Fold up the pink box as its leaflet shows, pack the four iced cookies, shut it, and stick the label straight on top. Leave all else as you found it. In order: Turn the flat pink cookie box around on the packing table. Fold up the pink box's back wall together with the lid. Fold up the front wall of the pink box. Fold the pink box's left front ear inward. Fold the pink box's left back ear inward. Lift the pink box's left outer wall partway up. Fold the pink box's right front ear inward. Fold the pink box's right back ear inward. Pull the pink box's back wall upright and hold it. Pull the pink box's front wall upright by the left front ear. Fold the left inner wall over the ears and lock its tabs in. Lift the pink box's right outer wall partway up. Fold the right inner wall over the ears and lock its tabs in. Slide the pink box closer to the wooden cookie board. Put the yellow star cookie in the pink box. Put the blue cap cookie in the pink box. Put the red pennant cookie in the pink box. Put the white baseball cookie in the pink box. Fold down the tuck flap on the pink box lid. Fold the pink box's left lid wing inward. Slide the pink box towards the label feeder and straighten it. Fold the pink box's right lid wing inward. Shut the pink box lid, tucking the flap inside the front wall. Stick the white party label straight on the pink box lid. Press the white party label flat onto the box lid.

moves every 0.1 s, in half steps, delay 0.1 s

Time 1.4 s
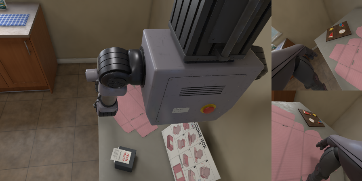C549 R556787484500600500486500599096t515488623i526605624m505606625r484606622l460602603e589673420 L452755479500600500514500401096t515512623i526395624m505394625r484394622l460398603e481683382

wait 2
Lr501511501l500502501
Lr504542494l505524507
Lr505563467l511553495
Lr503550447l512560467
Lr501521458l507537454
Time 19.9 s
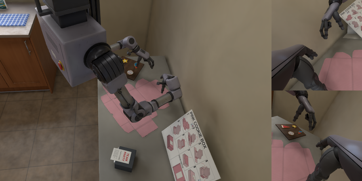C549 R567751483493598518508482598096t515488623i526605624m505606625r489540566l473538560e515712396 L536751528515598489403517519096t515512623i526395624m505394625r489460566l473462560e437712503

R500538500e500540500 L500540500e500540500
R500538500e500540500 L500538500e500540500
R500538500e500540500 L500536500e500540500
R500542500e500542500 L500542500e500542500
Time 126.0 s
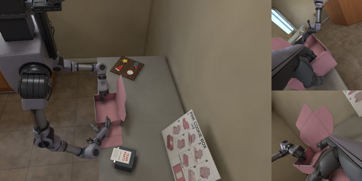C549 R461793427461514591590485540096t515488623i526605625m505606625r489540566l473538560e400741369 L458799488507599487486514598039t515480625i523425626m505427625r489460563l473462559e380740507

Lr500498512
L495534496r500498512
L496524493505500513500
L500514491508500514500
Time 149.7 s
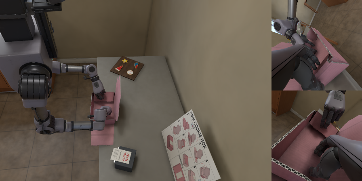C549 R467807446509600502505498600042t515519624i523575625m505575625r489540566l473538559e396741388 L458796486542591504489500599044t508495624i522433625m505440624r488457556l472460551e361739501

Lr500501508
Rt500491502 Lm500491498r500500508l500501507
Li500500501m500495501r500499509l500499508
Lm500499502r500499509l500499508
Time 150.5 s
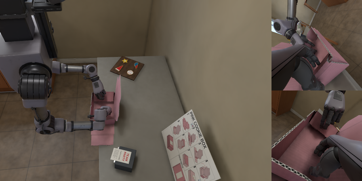C549 R467806446509600502505498600041t515519625i523575625m505575625r489540566l473538559e396741387 L458796486542591504489500599049t508495624i522432626m505430624r489456575l472459568e361739501

Li500501498r500494509l499495508
Rt499490500 Lr500494509l499494508
Rt499489500 Lr500496507l499496506
Lr501508501l501506501
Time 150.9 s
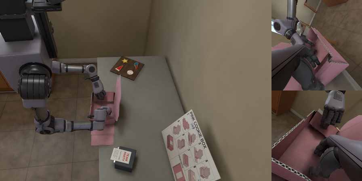C549 R467806446509600502505498600041t515519625i523575625m505575625r489540566l473538559e395741388 L458796485542591504489500599049t508495624i522433624m505431624r488449587l471453579e361739501

Li500501501r500504503l501505502
Li500501502r500496506l499497505
Li500503501r499492509l499493507
Rt500490501 Li500502501r500494507l499493507
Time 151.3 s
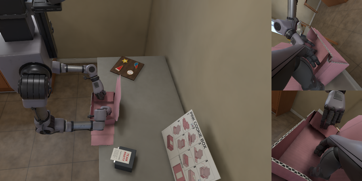C549 R467807446509600502505498600042t515519624i523575625m505575625r489540566l473538559e396741387 L458796485542591504489500599049t508495624i522433625m505431624r489451593l472455584e361739501

Lr500497506l499497505
Li500500499r500498505l500498504
Rt500491502 Li500499498r500498505l500498504
Li500495499r500497505l500498504
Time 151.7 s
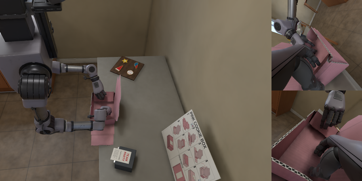C549 R467807446509600502505498600042t515519624i523575625m505575625r489540566l473538559e396741387 L458796485542591504489500599048t508495624i522434626m505431624r488445602l471448592e361739501

Li500496498r500497505l500497504
Li500497499r500497505l499497504
Li500501500r500497505l499497504
Li499506501r500497504l499497503
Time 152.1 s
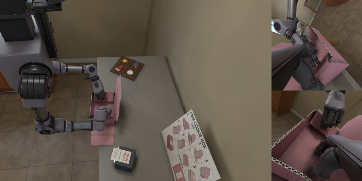C549 R467807446509600502505498600041t515519624i523575625m505575625r489540566l473538559e396741387 L458796486542591504489500599050t508495624i523429624m505431624r488441609l470445597e361739501

L499502498501500502500i499508501r500496504l499497503
L501510502502500512500i499508501r500496504l499496503
L503516505504498525500i499508500r500496504l499497503
L503518510504498532500i500504500r500496504l499497503
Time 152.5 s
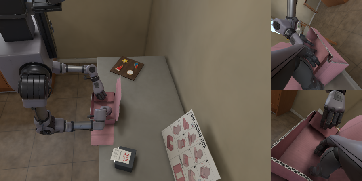C549 R467807446509600502505498600041t515520624i523575625m505575625r489540566l473538559e396741387 L458798486536593505489498599047t508495624i522436626m505431624r488436616l469440602e366740501

L503520510504500532500i500499499r500496504l499497503
L502522512501500531500i501494499r500496503l499496503
L500524513500498530500i501492499r500496503l499495502
Rt499489501 L499524514497498529500i501493499l499495502
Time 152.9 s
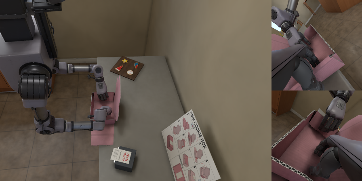C549 R467807446509600502505498600040t516520624i523575625m505575625r489540566l473538559e395741387 L459801487517598507489495599049t508495624i522433625m505431624r487431620l468436606e374741502

L498524513498500526500i500498499m500502500l499495502
Rt499488501 L497520511500500516500i500504500m500507499l499496502
Li499509500m500513498r500501499l499496501
Rt498488501 Lr500503499l499496501
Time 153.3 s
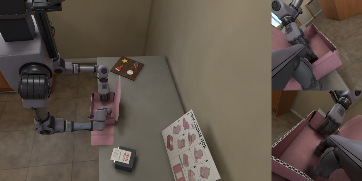C549 R467807446509600502505498600040t516520624i523575625m505575625r489540566l473538559e395741387 L459804488501600504490496599054t508495624i523426624m505426624r487427622l467429608e383741504

Rt498487501 L494510510i499508500r500504499
L493508513t507502500i500499500m500498501r502520488l503515496
L492504511504500491500t507499500r502533457l507537473
Rt498486501 L489498508503500480500t506495500r502529446l506533451
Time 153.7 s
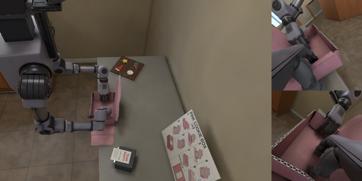C549 R467807446509600502505498600040t515521624i523575625m505575625r489540566l473538559e396741387 L459804488501600504489496599052t509496625i523429626m505429625r487431620l467430609e383741504

Rt498484501 L489492508503498476500t502491500
Rt499481501 L490490507503498476500t501489500
L493488495499500473500t500493500i500501500
Rt500484501 L492488493499500473500i500501500m500501500
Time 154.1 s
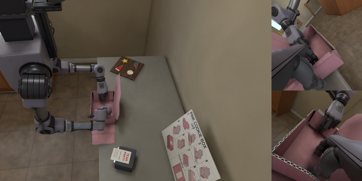C549 R467807447509600502505497600040t514520624i523575625m505575625r489540566l473538559e396741387 L458802489516598506489496599047t515488625i523426625m505427625r489460567l473463561e374741504

L492488493500500475500t500497500i500497500m500497500
Rt501483501 L493488492501500477500
L494492494500500484500i500497500
hold
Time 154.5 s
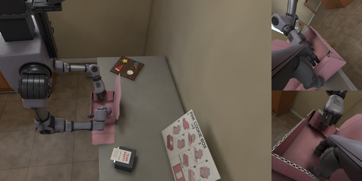C549 R467807447509600502505497600040t514520623i523575625m505575625r489540566l473538559e396741387 L458799488536593505489498599046t515484625i523423625m505424625r489460566l473463560e364739503

L498502496
Rt501483501 Lt500497500i500501500
Rt501483501
Ri500499500 Lt500497499i500502500
Rt502483501 Lt500496499
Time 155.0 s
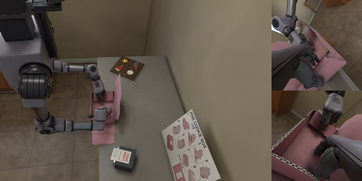C549 R467807447509600502505497600040t514520623i523575625m505575625r489540566l473538559e396741387 L458798488537593505489499599046t515484625i523422625m505424625r489460566l473463560e364739503

hold
Li500502500
hold
Ri500501500 L499502494t500496500i500503500
L498502492t500495500
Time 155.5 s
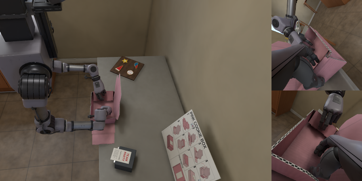C549 R468807447509600502505497600040t515520623i523575625m505575625r489540566l473538559e396741388 L458799488537593505489499599046t515484624i523423626m505424625r489460566l473463560e364739503

Rt502483502 Li500502499
Li500502499
Lt500494499
hold
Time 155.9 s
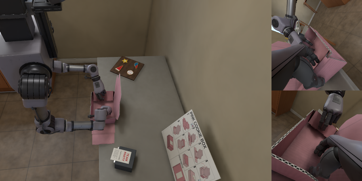C549 R468806447509600502505497600041t515520624i523575625m505575625r489540566l473538559e396741388 L458799488537593505489499599045t515484625i523424625m505424625r489460566l473463560e364739503

L498500496496500505500t500498500i500499501m500504500
L497500499490500510500t500499500m500505500
Rt502482500 L497500504486502512500m500505500
L497500506485502515500t500499500m500505500
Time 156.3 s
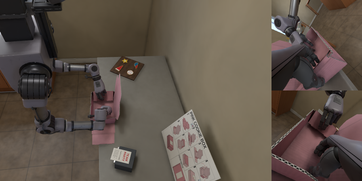C549 R468806447509600502505497600040t516520624i523575625m505575625r489540566l473538559e396741388 L458798488532595499489504599044t515484624i523423626m505428625r489460566l473463560e366740505

L497498506484502516500t500497500i500503500m500501500
L498500505484502516500t501493499i500505499m500503499r500500498l500500498
L498500508486500517500t501493499r500500497l500500497
Rt501482501 L498500508486500517500t500493499i500504499m500505498r500500497
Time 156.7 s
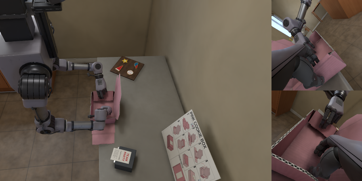C549 R468807447509600502505497600041t516520624i523575625m505575625r489540566l473538559e396741388 L458798490522597489490513599037t515480624i523426625m505429626r489460565l473463559e371740508

L498500508485502515500t500496500m500504499r500500497l500500497
L497500506485502515500t500497500i500503500m500505499r500500497
Rt501481501 L498500508485500515500t500497500i500503500m500505499r500500497l500500498
L498502508486500517500t500497500i500504500m500506499r500500497l500499498
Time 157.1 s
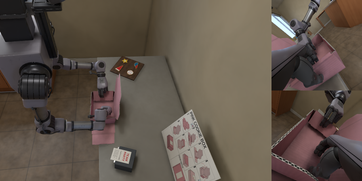C549 R468807447509600502505497600040t516520624i523575625m505575625r489540566l473538559e396741388 L457797491511597478488523597031t515475624i523428625m505429625r489460561l473463555e377739511

L497504506489500513500m500507499r500499498
L496508502l500499498
L496514500r500499499
Rt500480501 L496518500r500499499l500499499
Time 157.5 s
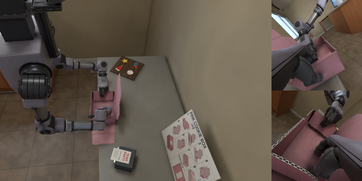C549 R468807447509600502505497600040t516520624i523575625m505575625r489540566l473538559e396741388 L457798492504596472487529595028t515472624i523430625m505430626r488459558l473462553e382739513

L496520500
L496522500
L496526500
L494532501502500504500
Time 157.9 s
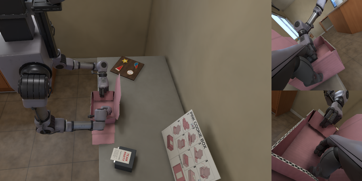C549 R468807447509600502505497600040t515520624i523575625m505575625r489540566l473538559e396741388 L458799492505596471487529595028t515473624i523430625m505430625r488457556l472461552e382739513

L494534501
hold
hold
R493512499t501477500i500502500m500503500
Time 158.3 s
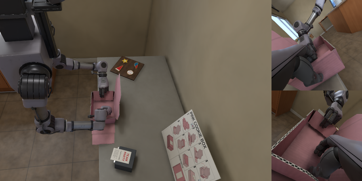C549 R468807447509600502505497600040t515520624i523575625m505575625r489540566l473538559e396741388 L458799492507596471489529595028t515473624i523430625m505430625r488457556l472461552e382739513

R497498511t501472499i501506500m500506500
R500478516503496501500t501471497i501509500m500509500
R502454517i501509500m500509500
R502432512t499507501 Lm500505499
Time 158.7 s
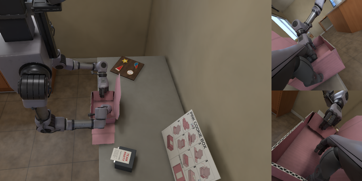C549 R468803449508600503503497600076t516491623i524583625m505583625r489540566l473538559e396741390 L458799491507596471489529595028t515473624i523430625m505431625r488457555l472461552e382739513

R500418504t499515502
R499418498504502503500t499515502
R499428494506506506500
R500446491510510510500 Lt500498499
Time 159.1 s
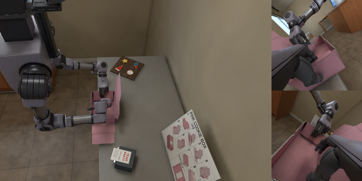C549 R468787450508600505504495600068t515504624i524586625m505587625r489540566l473538559e394740392 L458799492507596471488529595028t515473624i523430625m505431625r488457555l472461552e382739513

R501464488513512516500t500502500
R501480481518516520500t500501500
R500492479520518521500
R499500478523520522500
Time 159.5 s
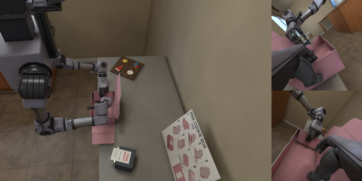C549 R468780447497599515516485598066t515506624i524587625m505587625r489540566l473538559e396741386 L458799492507596471488529595028t515473623i523430625m505431625r488457555l472461552e382739513

R498500480524520523500 L492532502
R499500478522522524500
R499500478521520523500
R497502479523520522500
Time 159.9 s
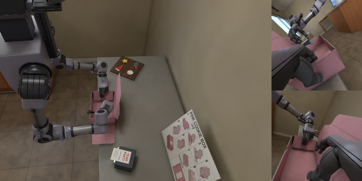C549 R467779443484593533534473590066t515506624i524587625m505587625r489540566l473538559e397741375 L458799492507596471488529595028t515473623i523430625m505431625r488457555l472461552e382739513

R497502479524522523500
R497502479522522524500
R498500480521520523500
R497502481523520522500
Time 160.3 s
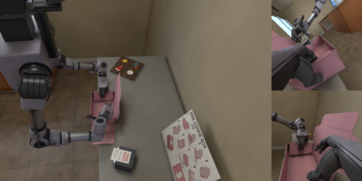C549 R467778439476582552553466578066t515506624i524587625m505587625r489540566l473538559e395740368 L458799492507596471488529595028t515473623i523430625m505431625r488457555l472461552e382739513

R497504481523520522500
R496508484522520524500
R498510488522520524500
R498510492523522522500
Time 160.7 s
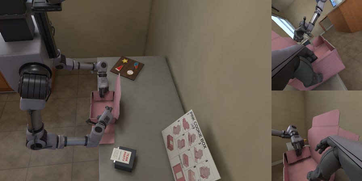C549 R466779436471564571571465561066t515506624i524587625m505587625r489540566l473538559e392739365 L458799492507596471488529595028t515473623i523430625m505431625r488457555l472461552e382739513

R498512492523522522500
R496514493521520523500
R497516495521520523500
R497516495522522524500
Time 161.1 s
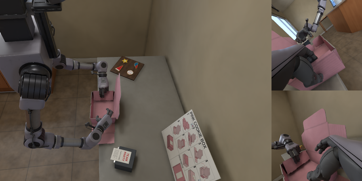C549 R467781435474549583584468545066t515506624i524587625m505587625r489540566l473538559e389739367 L458799492507596471488529595028t515473623i523430625m505431625r488457555l472461552e382739513

R495516496522520524500
R495516496524520523500 L493528499
R497516495523520522500 L493522499
R496514497520520521500 L493518499
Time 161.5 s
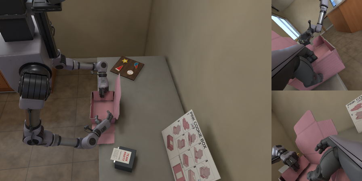C549 R466783434481528594594478526066t515506624i524587625m505587625r489540566l473538559e386739371 L458799491507596472488529595028t515473623i523430625m505431625r488457555l472461552e382739513

R496516497518518520500 L494514501
R496518497515514515500 L494510501
R497518499510508510500 L493506499
R498520501 L495502498
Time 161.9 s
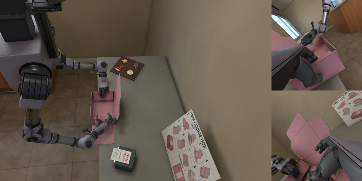C549 R466786434490514598598487512066t515506624i524587625m505587625r489540566l473538559e384739375 L458799491505596472487529595028t515473623i523430625m505431626r488458556l472461552e382739513

R498520501501502502500 L495500498
R500512500 L497500499t501496500i500503500m500506499
Lm500505499
Lt500494499
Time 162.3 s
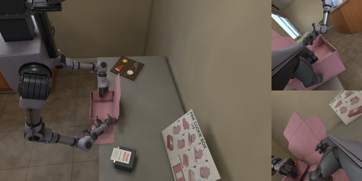C549 R466789434491513599599489511066t515506624i524587625m505587625r489540566l473538559e386739376 L457798491504596472487528595028t515475624i522432625m505432626r488458557l472461552e382739513

Lt500493499i500503500m500505499
hold
hold
L501502502
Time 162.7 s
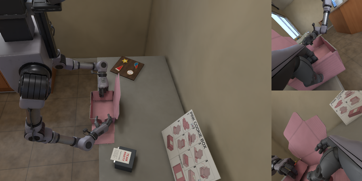C549 R466789434491513599599489511066t515506624i524587625m505587625r489540566l473538559e386739376 L457798491504596472487528595027t515474624i522433626m505433626r488458557l472461552e382739513

L502502504
hold
hold
hold
R497504504500498500500t500502500i500497500m500498500
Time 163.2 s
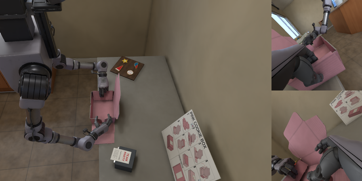C549 R466789434491513599599489511066t515506624i524587625m505587625r489540566l473538559e386739376 L457798492504596472487528595026t515474624i522433626m505433626r488458557l472461552e382739513

R497508506t500505500i500495500m500495500
R496508505499498498500m500495500
R498506501t499505500i500495500m500495500
R500508500499500498500m500495500
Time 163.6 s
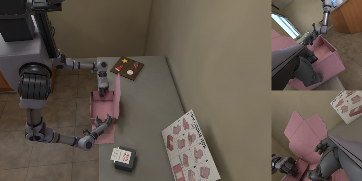C549 R466790435489513599598488512058t517510625i524582625m505584625r489540566l473538559e387739377 L457798492504596472487528595026t515473624i522433626m505433626r488458557l472461552e382739513

Rt499507500i500497500m500496500
R497508499t499525496i499489498m500488497r500500498l500500498
R497510499500500500500t501540489i498481496m500480494r500500497
R497510499500500500500t501532490i499484497m500480495l500500497 L500500500
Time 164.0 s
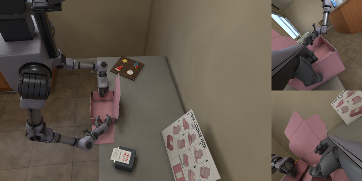C549 R466790435490514599598487512034t516526623i523573624m505577624r489540565l473538558e387739377 L457798492504596472487528595025t515473624i522433626m505433626r488458557l472461552e382739513

Rt498481503i501510502m500507503r500500502l500500502
Rm500515505 Lt500493498i500503499m500507498
Rm500517504
Rt498486501m500512501
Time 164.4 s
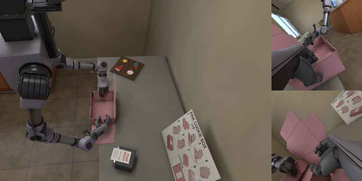C549 R466790435490513599598486512042t517522624i523578625m505579626r489540566l473538560e388740377 L457798492504596472487528595024t515473624i522434625m505434626r488458557l472461552e382739513

R498502501500500500500t498489501m500508501
Rt497490501i500501500
R497504499t496490500m500502500
Rm500499500
